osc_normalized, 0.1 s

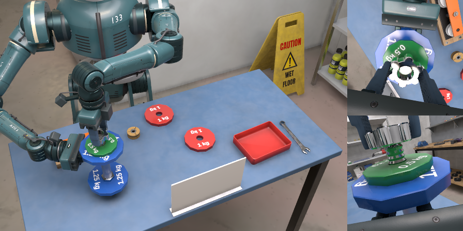R 537 -21 168, 27 96 1, 96 -27 1, 27. L 536 -25 252, 1 1 -100, -93 38 0, 52. Base. Camera 1321 56 1056, -71 12 -69, 17 99 0

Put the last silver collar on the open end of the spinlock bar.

[0.000, 0.000, 0.000, 0.000, 0.000, 0.000, 0.86, 0.002, 0.001, -0.002, -0.004, 0.001, -0.333, 0.43, 0.000, 0.000, 0.000]
